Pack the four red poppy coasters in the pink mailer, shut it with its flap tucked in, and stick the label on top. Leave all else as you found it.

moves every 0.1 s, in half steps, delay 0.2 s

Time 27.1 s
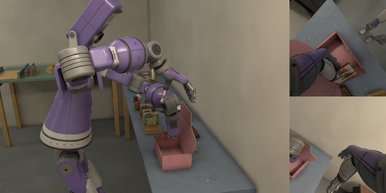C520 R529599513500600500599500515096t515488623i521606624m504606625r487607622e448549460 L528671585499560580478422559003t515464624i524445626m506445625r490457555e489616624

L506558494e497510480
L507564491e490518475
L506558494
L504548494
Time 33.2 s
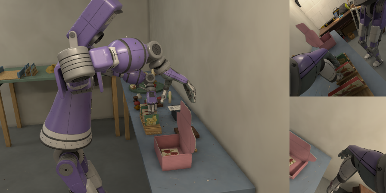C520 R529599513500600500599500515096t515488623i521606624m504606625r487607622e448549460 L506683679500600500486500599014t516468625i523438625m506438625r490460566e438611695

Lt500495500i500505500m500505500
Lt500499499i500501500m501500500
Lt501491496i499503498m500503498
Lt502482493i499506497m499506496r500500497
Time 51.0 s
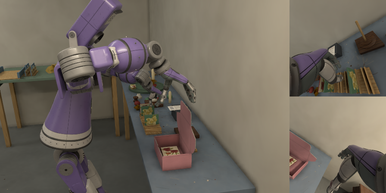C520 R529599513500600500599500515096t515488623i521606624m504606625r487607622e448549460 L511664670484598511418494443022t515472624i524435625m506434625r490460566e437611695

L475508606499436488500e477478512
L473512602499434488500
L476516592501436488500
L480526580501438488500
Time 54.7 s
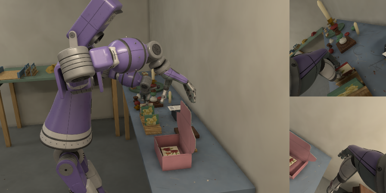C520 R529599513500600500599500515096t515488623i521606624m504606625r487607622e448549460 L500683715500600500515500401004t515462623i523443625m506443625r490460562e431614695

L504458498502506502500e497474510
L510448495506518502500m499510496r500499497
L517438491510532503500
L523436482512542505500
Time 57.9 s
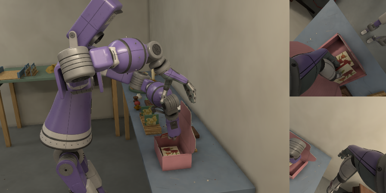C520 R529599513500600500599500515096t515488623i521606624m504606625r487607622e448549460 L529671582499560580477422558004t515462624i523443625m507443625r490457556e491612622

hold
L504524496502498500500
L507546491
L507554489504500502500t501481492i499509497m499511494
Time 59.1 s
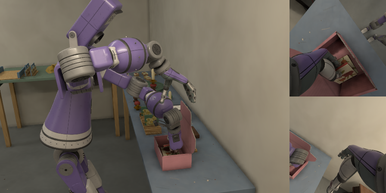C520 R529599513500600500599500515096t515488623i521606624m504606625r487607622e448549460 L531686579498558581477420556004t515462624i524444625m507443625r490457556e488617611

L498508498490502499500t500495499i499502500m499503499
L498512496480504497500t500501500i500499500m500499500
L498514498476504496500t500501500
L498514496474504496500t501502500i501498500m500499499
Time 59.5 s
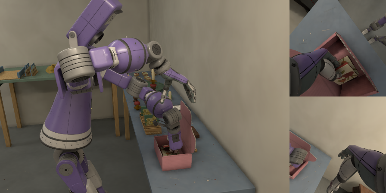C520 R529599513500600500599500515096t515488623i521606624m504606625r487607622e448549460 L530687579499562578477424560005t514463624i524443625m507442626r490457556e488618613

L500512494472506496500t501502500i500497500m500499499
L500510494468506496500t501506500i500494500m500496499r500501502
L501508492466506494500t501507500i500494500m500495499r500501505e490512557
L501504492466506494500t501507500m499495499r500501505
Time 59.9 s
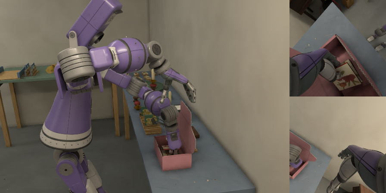C520 R529599513500600500599500515096t515488623i521606624m504606625r487607622e448549460 L530690577504577564478438576011t514466624i524441625m507438625r490457556e487621624

L501494490468506496500t500503500i500498500m499497500r500501506
L499482488470504496500m499500500r500501505
L496460494476504496500t500499500m500501501r500501504
L490446503482504497500
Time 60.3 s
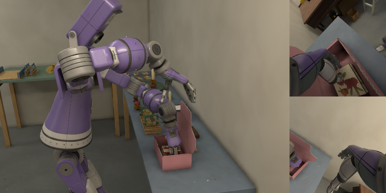C520 R529599513500600500599500515096t515488623i521606624m504606625r487607622e448549460 L531691574510590542480460590023t515473624i524435625m506433625r490459563e484624635

L488446507488502499500
L489454509r500500501
L494474506498500500500
hold
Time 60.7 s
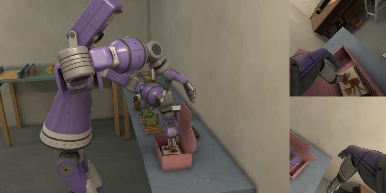C520 R529599513500600500599500515096t515488623i521606624m504606625r487607622e448549460 L529680574513595530481473594022t515472624i524435625m507434626r490460565e483623645

hold
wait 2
Rr500499500
Ri501500500m501500500r500480501
Ri502500500m502500500r501448487
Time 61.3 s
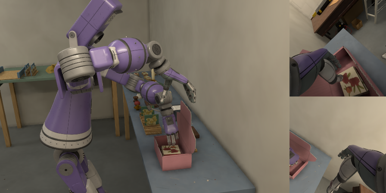C520 R529599513500600500599500515096t515488623i521606624m504606625r487607622e448549460 L528678575512595530481473594022t515472624i524435625m507434626r490460566e483622647

Ri502500500r502437457
Rr502458447
Rr502486461
Rr501499486
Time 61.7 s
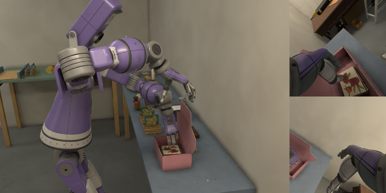C520 R529599513500600500599500515096t515488623i523605624m506606625r489544594e448549460 L528678575512595530481473594022t515472624i524435625m507434626r490460566e483622647

Rr500500495
R500502498500498500500t500503501i500494501m500497500 L500498502t500503500i499496500m500497500
R495512492500482496500t500508501i500489501m500492500 L501492510498504500500t500509500i499491500m500492500
R493522484497464490500t500512501i501486501m500488500 L504484522498510498500t500513500i500487500m500488500
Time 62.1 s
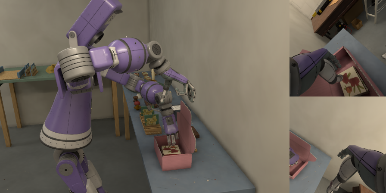C520 R529599513500600500599500515096t515488623i523605624m506606625r490540568e448549460 L528678575512595530481473594022t515472624i524435625m507434626r490460566e483622647

R493528482497454488500t500512500i501488500m500488500e480588467 L505470542496516496500t500510500
R493532484497446486500t500511500i500489500m500488500e471550482 L508456560492524497500
R493538488495440484500t500512500i500489500m500488500e467514492 L509446574490528497500
R495540488495440484500t500512500i500495500m501488500 L510442580490530495500
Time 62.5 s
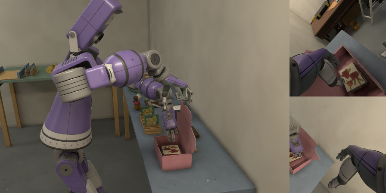C520 R528604510507600500590494542075t515501624i524589626m506593625r490540567e445563454 L529673581517595526490476597046t515484624i524422625m507422626r490460566e482620652

R499544488495438484500t500505500i500495500m501495500 L510446580490532495500
R501546490495434482500t500504500m500495500 L512444579489534493500
R506548496495432482500i500498500m500498500 L514448579489534491500
R508550503495432482500t501515498i499493499m500492498r500501498 L516456579489532491500
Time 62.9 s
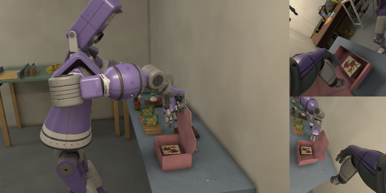C520 R528613508520598503560486579054t515512624i524580626m507581625r490540567e440567453 L532660598526596512513484598048t515485624i524422625m507422626r490460566e476613667

R513552511495434482500t500501500i500499500m500499500r500500499 L515466569489530493500
R517552515495436482500t500499500 L516476559489528493500
R523552520495438484500r500500501 L515488543489524493500
R526552528495438484500 L514496533491518493500
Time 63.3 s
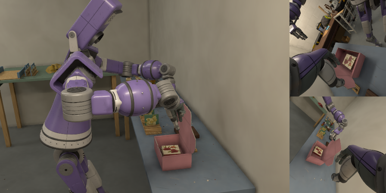C520 R531624510529595513512484598042t515519624i523576625m506576625r490540565e448578452 L535651614534594496535491593048t515485624i524422625m507422626r490460566e471609677

R530550534495444484500 L512502523494514494500
R535550540495446484500 L511504517494512496500
R535548544497452486500 L511508513494512496500
R538548549497456488500 L511510511494512496500
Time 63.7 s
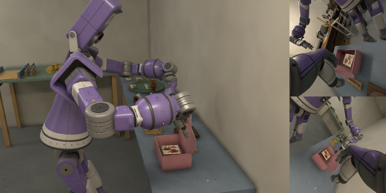C520 R536634515532592523470487595047t515516624i524578626m506578625r490540566e463594458 L538650620537592486546495589048t515485624i524422625m507422626r490460566e469609678

R540544551495460490500 L511510509494510496500
R540540551495464490500e569526563 L511512509494510496500e508498493
R538536551497470490500e558516560 L509514507494510496500
R538534551497472492500 L508514503494510496500
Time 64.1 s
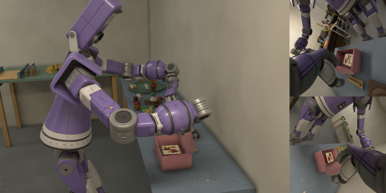C520 R545646528530590533436494576048t515516624i524578626m506578625r490540566e480606471 L541652622538590477554498584048t515485624i524422625m507422626r490460566e470610676

R533532546498476494500 L504510502
R529526540498480494500 L502502502500502500500
R518514523
R505504508500498498500
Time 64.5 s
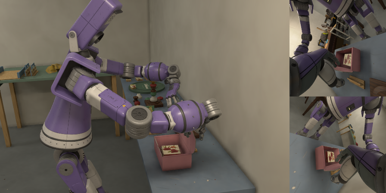C520 R552652537528589537422498563048t515516624i524578626m506578625r490540566e492609485 L542654623538588472559500581048t515485624i524422625m507422626r490460566e472611675

hold
hold
R498510506t500503500i500497500m500497500 L501512492t500497500i500503500m500503500
R499522516t500506500i500495500m500495500 L503522484t500495500i500505500m500506500
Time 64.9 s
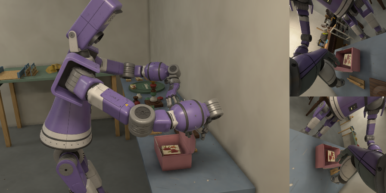C520 R554654541528588538419500559048t515516624i524578626m506578625r490540566e495610489 L542654623538588472559500581048t515485624i524422625m507422626r490460566e472611675

R497526520i500495500m500495500 L503526482t500495500
R497524516t500504500i500494500m500495500 L503524484t500496500i500505500m500506500
R497520514t500504500i500494500m500495500 L501522486t500496500i500505500m500506500
R497516512i500494500m500495500 L501518488t500496500m500506500
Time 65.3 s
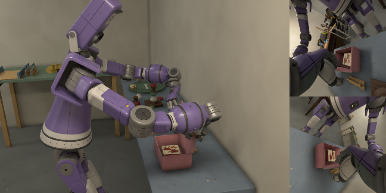C520 R554658544528588538419500559038t515521624i524573626m506573625r490540566e495612490 L542658620538588472559500581039t515480624i524426625m507427626r490460566e473612673

R496510506t500503500i500494500m500495500 L499510492500502500500t500496500i500505500m500506500
R496504500t500504500i500494500m500495500 L498504498t500496500i500505500m500506500
R498500498500498500500i500494500m500495500 L496500502t500496500m500506500
R498500498t500504500i500494500m500495500 Lt500496500i500505500m500506499
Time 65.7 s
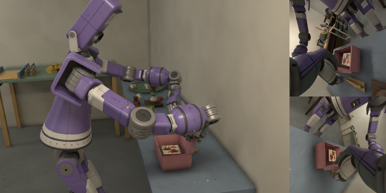C520 R553661546528588538419500559027t515524624i524565626m506567625r490540566e494613492 L542661618537588472560500580028t515476624i524432625m507434626r490460566e473614671

R498500498t500504500i500494500m500495500 L498500502500502500500t500496500i500505500m500506499
R498500496t499504500i500494500m500495500 L496500500t500496500i500505500m500501499
R496500498t499504500i500494500m500495500 L494500500500498500500t500501500i500505500
R492500499498502500500t500499500i500494500m500499500 L492500501t500501500i500505500
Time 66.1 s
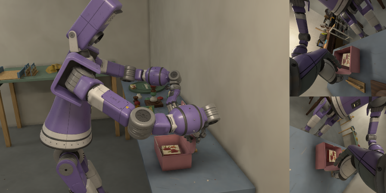C520 R553661545527588538419500558016t515529624i524558626m506561626r490540566e494613491 L542661618537588472561500579018t515472624i524438625m507440626r490460566e473614671

R490500499498506500500t501504499i500498499m500498499 L490500499502496500500i500505500
R488500499498508500500t501509498i499497498m500496498r500500498 L488498495504492502500i500505500
R484498501496514502500t501510498r500500497 L485500493504484504500i500505500
R480498505494520502500t501504499i500501499 L483500489504480504500t500497500i499501500
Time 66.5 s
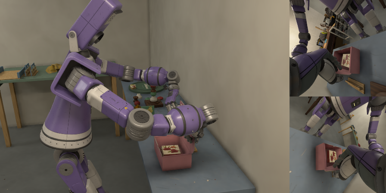C520 R551661545528589536421500561011t515530624i524552625m507560626r490540566e493614489 L540661618538589474558499581016t515473625i524444625m507440625r490460566e471615673

R479498510492526503500t501504499i500499500m499494498r500500497 L483498485504476504500t501492499i499501499m500502500r500500499
R479500512492528503500t501506499r500500497 L483498485506474506500t501487497i499503498m499504499r500500497
R481500511494526504500t501509498i499498500e484492475 L485500483506474506500m499504498
R483500513494524504500t502512497i499498499r500501497 L487500481504474506500t500494498i500501500m500502499r500500497
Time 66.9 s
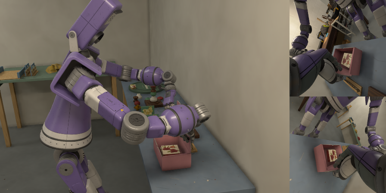C520 R547661546531591528429502571009t515531624i523552624m507559626r490540563e488614484 L537661616539590482547498588013t515471625i523447625m507440625r490460566e468615676

R485498515494526504500t501510497m500497499 L488498479502472506500t501493498i500501500m500503499r500500497e495494508
R485498517498528506500t501511497r500501497 L491498481500472506500t501492498m500503500e496494506
R487498517501530508500i500499500m500496498r500501497 L492498478497472508500t501490497i499502499r500500497e496498504
R487500519503530510500t500510497 L494500478495470508500t501489497i499502499m500503499r500499497
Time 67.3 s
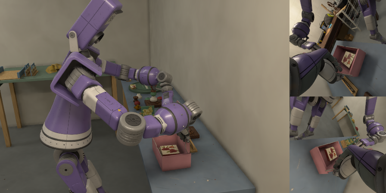C520 R543661548533593516447504585004t516533624i522549623m506556625r490541559e485613479 L534661613536593495525496597007t515468624i523450624m506442624r490459561e465615679

R489498519505530510500i500498499r500501498 L496498478494470506500t501489497m500503499
R491500519505530508500t500510497i499496499m500497499r500501499 L496500478492470507500i500502500r500499497
R493500519505530508500t499507498m500499500 L501500480492470507500m499504499
R495500518505528508500t499506498i499496499m500500501 L503500480492470507500i500503499r500499498
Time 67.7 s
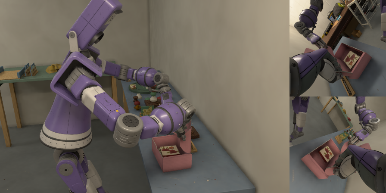C520 R541661552529595511468499595001t516536623i523549624m506554624r490543556e483613477 L532661608532595499503500600002t515465623i522451623m506444624r490459558e464615680

R495500518505528508500i500497499m500499500 L503500480492472507500t500490498
R495500516505526508500t499505499i500498499 L503500482494474506500i499503499r500499499
R499502510502516504500t500507498i500497499 L501500488496486502500t500490497
Rt500508498i499496498m500499499 L502500496498496500500i499505499m500503499
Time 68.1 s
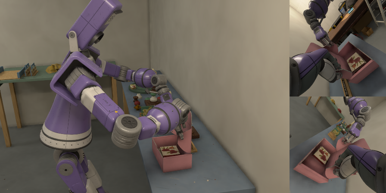C520 R539661556526596508490495599001t515535624i523549624m506553624r490543556e481614476 L532661604527596500481505598001t516464624i523452624m506446624r490457556e464616679

R500500500t500507498i499497499 Lt499490497i499506498
Ri499496498
Rt501509497m500499500
Rt500507498 Li498505498
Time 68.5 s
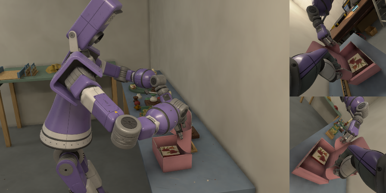C520 R539661556525597507494494600000t515536624i523549624m506552623r490543556e481614476 L532661604526597500476506597000t515464624i523452624m506447624r490457555e464617679

R498502500502498498500t500504499i499497499m500500501 L500502496502498498500
R494504502502496496500t500505499i499496499r500500501 L497504490502496494500
R492506503502494496500t500506499m500499500 L495506486500496494500
R492506503502492494500t501508498i499495498 L495506486500494494500
R492506501503494492500t501510497m499498499 L495506486501494492500
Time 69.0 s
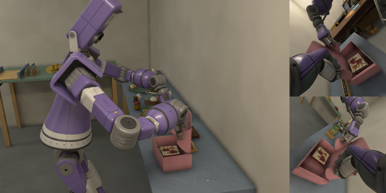C520 R539661556526596508493494600000t515535624i523549624m506552624r490543556e480614475 L532661603527596501475506597000t515465624i523453624m506447624r490457555e463617679

R490508501503494490500t501511496i498494497r500500499 L493508486501496488500i498506497m501500500
R484514499503496482500 L487512487503498482500m500501499
R478520498506498474500m500499499 L479516487506500474500
R474524496508500469500 L475522490508500469500
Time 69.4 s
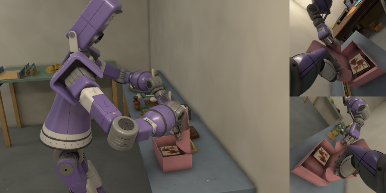C520 R537662557532594511488492599000t516535624i523549625m506550623r490543556e478615474 L530662600534594503471507596000t515465624i523452625m506448623r490457555e462620679

R472528496508500467500 L473526490508500465500
R472532496507500463500 L473528492507500463500
R474534496507500463500 L474530494507500463500
R478534496507500463500 L475530494507500463500
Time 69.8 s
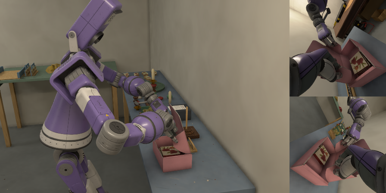C520 R532667556552584516485491598000t516535624i523549624m506550623r490543556e469615467 L526666598554584507473509596000t515465624i522452624m506449622r490457555e454627679

R480534495507498463500 L477532494509500463500
R481536493508498465500 L480532495509500463500
R485536491508500467500 L482532499508500467500
R489536489506500470500 L482532503506502470500
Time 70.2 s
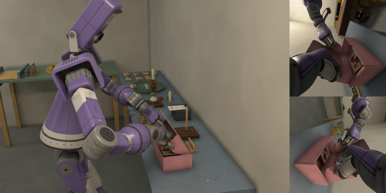C520 R528673555573566520482490598000t515535624i523549624m506550623r490543556e458619464 L521671597574566512475511596000t515465624i522451624m506449622r490457555e440637677

R489536487506500472500 L484532505506502472500
R493524490505500482500t501509498i498493497 L488520503507500481500
L494508500t499490497i499508496
hold
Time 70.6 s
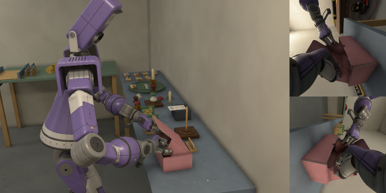C520 R525679553586546523479489597000t515536623i523549624m506551623r490543556e448626466 L518677597587547514479512597000t515465624i522452624m506449622r490457555e425645671

L502502500500500498500
hold
hold
L498500500t500491497i498506497
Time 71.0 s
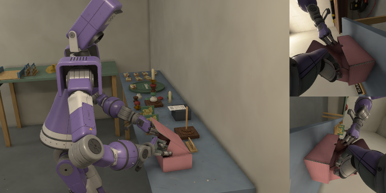C520 R525680552587543524479489597000t514535624i522548624m506551623r490543556e447627466 L517678598589543515479511597000t515465624i523452624m506449622r490457555e422646670

L496498498t500496499i499502499
Lt500501500i500499500m500499500
Rt503510497i499493497 L496498498t500501500i500499500
L490496499t500501500i500498500m500498500
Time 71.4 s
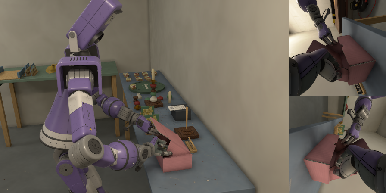C520 R525680552587543524479489597000t514535624i522548624m506551623r490543556e447627466 L517678598589543515479511597000t515465624i523452624m506449622r490457555e421647670

L482492497t500501499i500497500m500497500
L468484494t500503499i501494500m500495500r500500501
L456478495t500510500i501484501m500488502r500502505e477488516
L454478507498500502500t500511500i501482501m500486502r500503506e471482522
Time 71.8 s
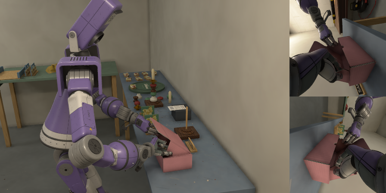C520 R525680552587543524479489597000t515535624i522548624m506551623r490543556e447627466 L515677597589543515479511597005t515468624i523450624m506447622r490457555e420646670

L458482523494500504500t500506500i500486501m501489502r500502507e464476529
L471488544485498509500t500501500m501494501r500501506e467464538
L488492561473496516500
L509490566465494522500
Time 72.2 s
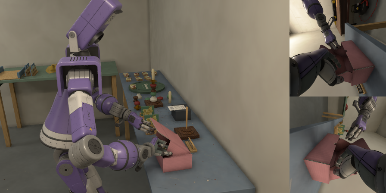C520 R525680552587543524479489597000t515535624i522548624m506551623r490543556e447627466 L505672599588545514479513597030t515478624i524432625m506433624r490460562e413642675

Rt503508498i499494498 L526486556464490529500m500499500
Rt503509497i499493497 L545476539464484533500
L562464520464478537500
L572452491467470538500
